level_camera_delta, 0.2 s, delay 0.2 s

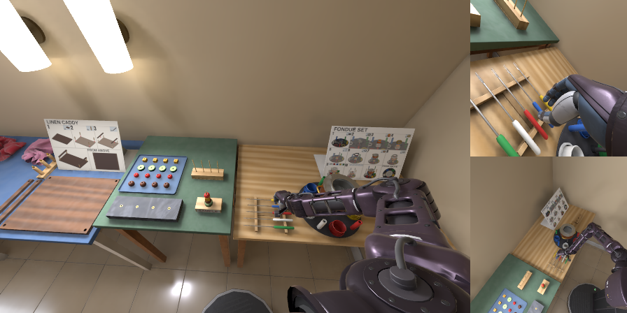R 192 717 366, 0 100 0, -19 0 98, 18, tips 13 24 104, 18 55 105, 3 55 105, -10 55 102, -23 57 92. Base. Head -17 47. Camera 821, 0 73 68, 100 0 0

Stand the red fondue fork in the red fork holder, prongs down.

R505541506500515500501t500500500i500500500m500500500r500501500l500500500 B500500500
